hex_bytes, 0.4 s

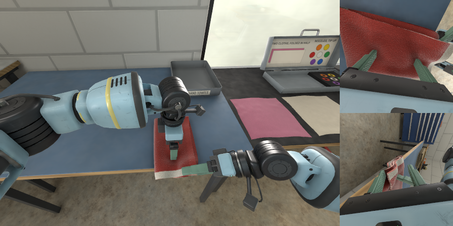R 61 406 163, -88 47 5, -46 -84 -29, 60. L 9 415 270, 0 100 0, 6 0 -100, 100. Base. Head -4 45. Camera 1244, 0 71 71, 100 0 0

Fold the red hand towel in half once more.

7EF7E27EF80080080097080080080080080080016F800800800800800
